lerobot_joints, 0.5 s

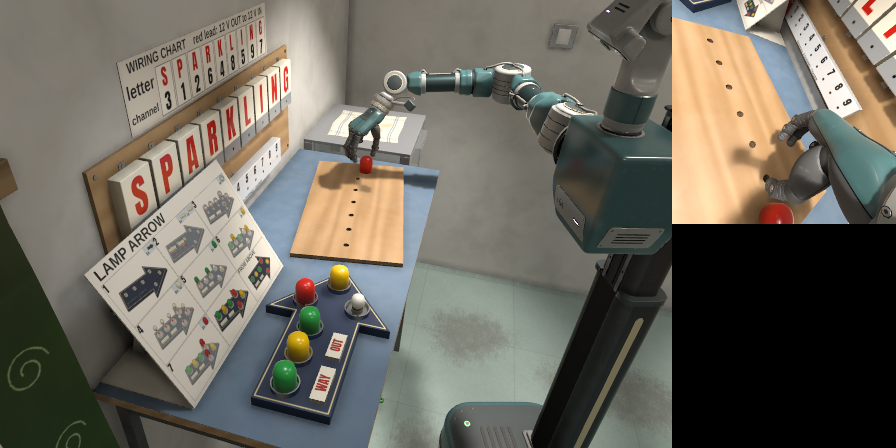R joints 100 91 -106 82 117 -56 -48, 467 -519 110, 1 0 -100, 87 50 1, 53, tips 15 13 124, 24 81 125, 6 81 125, -10 40 66, -22 39 59. Torso joints 701. Base. Camera 600 836 758, -4 -83 -55, -100 2 3
{"j1.pos": 100.1, "j2.pos": 91.1, "j3.pos": -105.8, "j4.pos": 82.2, "j5.pos": 117.0, "j6.pos": -56.5, "j7.pos": -48.2, "grip.pos": 56, "thumb_x.pos": 14.7, "thumb_y.pos": 12.6, "thumb_z.pos": 124.0, "index_x.pos": 24.2, "index_y.pos": 80.7, "index_z.pos": 125.1, "middle_x.pos": 6.0, "middle_y.pos": 81.2, "middle_z.pos": 125.0, "ring_x.pos": -9.9, "ring_y.pos": 40.4, "ring_z.pos": 65.6, "little_x.pos": -21.8, "little_y.pos": 39.4, "little_z.pos": 59.2, "t1.pos": 701.4, "forward.pos": 0.0, "left.pos": 0.0, "turn_left.pos": 0.0}

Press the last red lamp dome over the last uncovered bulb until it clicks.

{"j1.pos": 96.4, "j2.pos": 89.5, "j3.pos": -105.9, "j4.pos": 65.2, "j5.pos": 127.5, "j6.pos": -61.7, "j7.pos": -66.3, "grip.pos": 56, "thumb_x.pos": 14.7, "thumb_y.pos": 12.6, "thumb_z.pos": 124.0, "index_x.pos": 24.2, "index_y.pos": 80.8, "index_z.pos": 125.1, "middle_x.pos": 6.4, "middle_y.pos": 80.8, "middle_z.pos": 125.4, "ring_x.pos": -9.9, "ring_y.pos": 40.3, "ring_z.pos": 65.3, "little_x.pos": -21.3, "little_y.pos": 39.3, "little_z.pos": 58.5, "t1.pos": 701.5, "forward.pos": 0.0, "left.pos": 0.1, "turn_left.pos": 0.0}
